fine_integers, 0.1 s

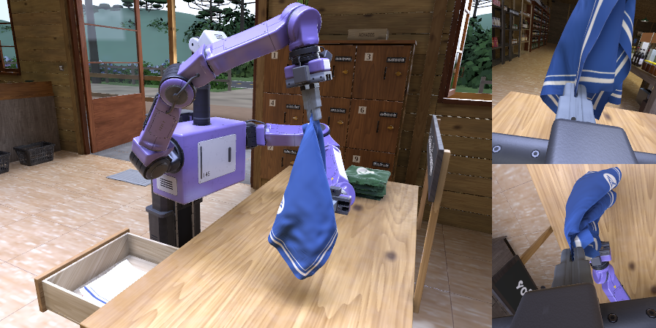R 564 -139 1292, 24 4 -97, -97 -8 -24, 3. L 584 -64 1030, 20 -97 14, -98 -21 0, 2. Base. Camera 935 -878 1414, -58 76 -29, 79 62 2
56405,-13912,129241,-21703,19891,-2255,286,58413,-6394,102977,12447,-10064,14304,177,0,0,0

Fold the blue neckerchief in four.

56160,-14001,129024,-21787,19793,-2241,553,57927,-5729,103496,13088,-9924,14492,8,10,0,4
